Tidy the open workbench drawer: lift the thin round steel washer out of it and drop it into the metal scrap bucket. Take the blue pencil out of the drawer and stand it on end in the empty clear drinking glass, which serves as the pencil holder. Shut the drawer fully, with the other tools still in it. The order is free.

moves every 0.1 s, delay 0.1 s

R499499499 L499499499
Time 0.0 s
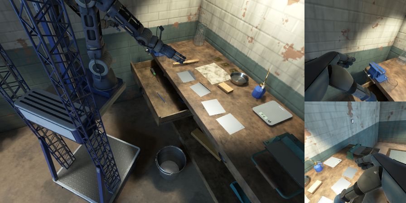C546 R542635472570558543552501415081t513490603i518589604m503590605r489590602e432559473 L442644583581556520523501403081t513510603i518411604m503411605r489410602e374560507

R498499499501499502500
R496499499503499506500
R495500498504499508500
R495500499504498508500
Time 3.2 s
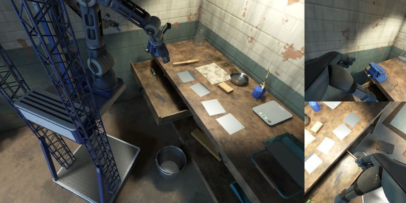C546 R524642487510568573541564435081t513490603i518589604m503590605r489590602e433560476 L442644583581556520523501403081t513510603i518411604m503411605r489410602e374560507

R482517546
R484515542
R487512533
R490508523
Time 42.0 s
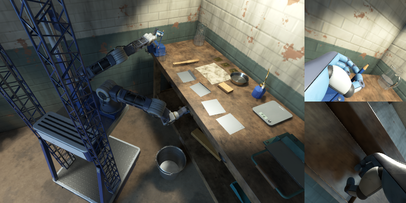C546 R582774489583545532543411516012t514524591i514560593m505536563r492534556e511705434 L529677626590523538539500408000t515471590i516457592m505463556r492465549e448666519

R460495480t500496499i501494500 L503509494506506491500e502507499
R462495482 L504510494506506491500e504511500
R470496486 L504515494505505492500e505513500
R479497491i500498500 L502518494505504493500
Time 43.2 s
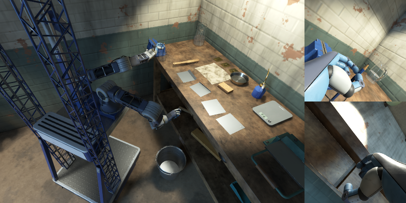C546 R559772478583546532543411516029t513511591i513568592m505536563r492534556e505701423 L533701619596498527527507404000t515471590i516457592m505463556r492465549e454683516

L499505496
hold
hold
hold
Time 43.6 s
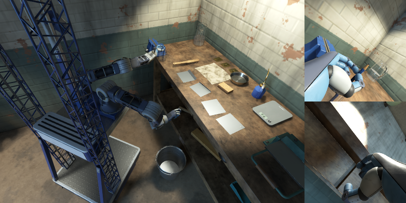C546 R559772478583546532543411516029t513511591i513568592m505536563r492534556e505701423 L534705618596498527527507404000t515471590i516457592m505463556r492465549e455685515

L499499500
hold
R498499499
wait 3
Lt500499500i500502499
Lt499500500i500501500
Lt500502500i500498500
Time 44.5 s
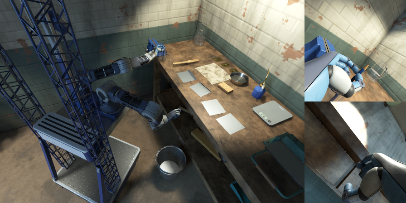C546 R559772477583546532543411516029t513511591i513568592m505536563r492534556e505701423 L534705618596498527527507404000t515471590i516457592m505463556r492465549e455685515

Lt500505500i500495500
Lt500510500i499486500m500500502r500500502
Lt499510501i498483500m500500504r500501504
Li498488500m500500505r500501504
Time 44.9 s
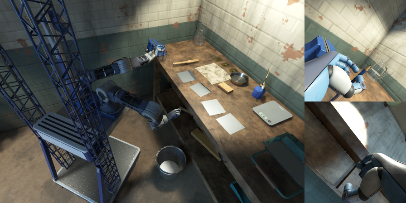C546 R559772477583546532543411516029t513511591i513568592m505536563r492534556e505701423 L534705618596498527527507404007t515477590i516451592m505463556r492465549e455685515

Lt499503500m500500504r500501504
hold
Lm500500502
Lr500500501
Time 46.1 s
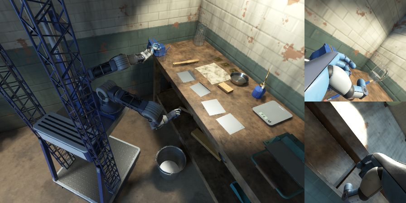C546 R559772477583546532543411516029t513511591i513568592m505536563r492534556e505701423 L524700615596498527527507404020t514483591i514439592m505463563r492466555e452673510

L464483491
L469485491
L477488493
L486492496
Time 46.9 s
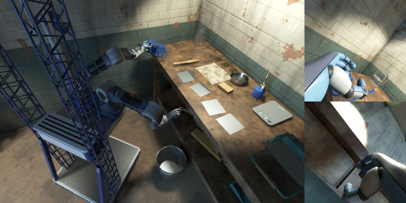C546 R559772477583546532543411516029t513511591i513568592m505536563r492534556e505701423 L504692610596498527527507404020t514483591i514439592m505463563r492466555e445658505

hold
hold
hold
hold
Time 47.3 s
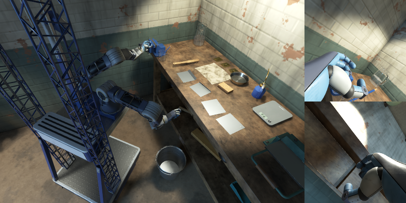C546 R559772478583546532543411516029t513511591i513568592m505536563r492534556e505701423 L505692610596498527527507404020t514483591i514439592m505463563r492466555e445659504

hold
hold
hold
hold
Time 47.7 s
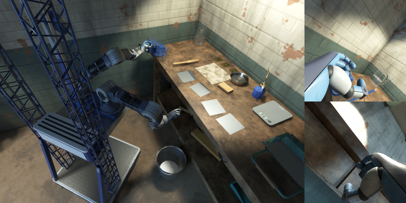C546 R559772478583546532543411516029t513511591i513568592m505536563r492534556e505701423 L505692610596498527527507404020t514483591i514439592m505463563r492466555e445659504

done
